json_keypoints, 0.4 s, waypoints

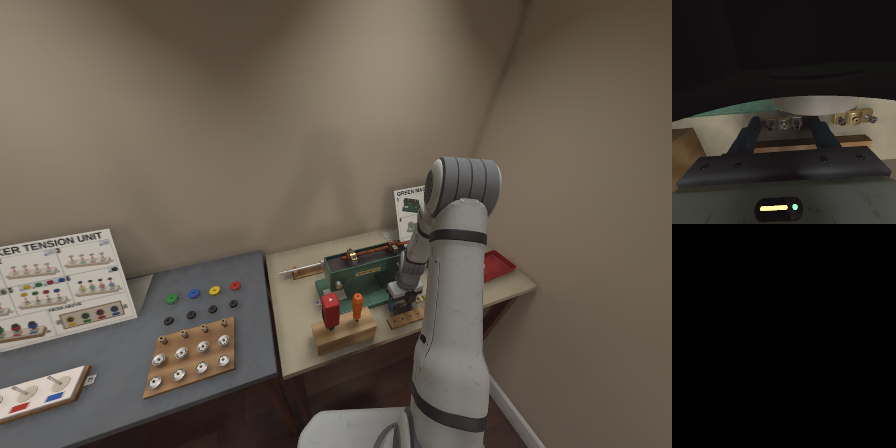R 494 -103 12, 0 0 -100, 28 -96 0, 66. Base. Camera 10 147 767, 79 -3 -62, -4 -100 0
{"arm": {"points": [493.3, -102.7, 132.4, 481.5, -61.4, 12.4, 505.6, -143.8, 12.4]}, "base": [0.0, 0.0, 0.000]}

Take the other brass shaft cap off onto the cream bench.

{"arm": {"points": [501.4, -77.3, 287.9, 489.8, -36.1, 167.9, 514.3, -118.5, 168.0]}}
